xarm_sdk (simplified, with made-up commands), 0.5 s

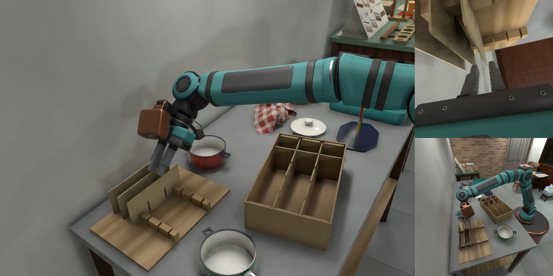R 927 201 122, 9 74 -67, -99 11 0, 20. Camera 425 699 650, 47 -70 -54, -85 -52 -7
arm.set_servo_cartesian([927.3, 201.4, 121.6, -179.7, 48.1, -96.2])
arm.set_gripper_position(156)

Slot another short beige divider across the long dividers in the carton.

arm.set_servo_cartesian([929.6, 206.4, 110.7, -179.6, 48.3, -96.3])
